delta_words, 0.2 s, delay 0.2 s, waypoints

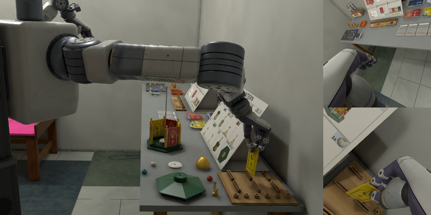R 332 402 973, 3 99 -10, 97 -1 24, 0, tips 15 40 124, 24 53 126, 6 54 125, -10 41 57, -21 40 52. L -372 124 1497, 0 100 0, -63 0 -77, 96, tips 15 12 123, 21 -106 124, 4 -106 125, -13 -107 122, -28 -104 102. Base. Camera 528, 1 27 96, 100 -4 0

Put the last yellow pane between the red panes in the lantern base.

R left 89 up 16 away 50 ccw 13t502518493i498490496m500494497r499502498l500500500 L right 0 B500500501
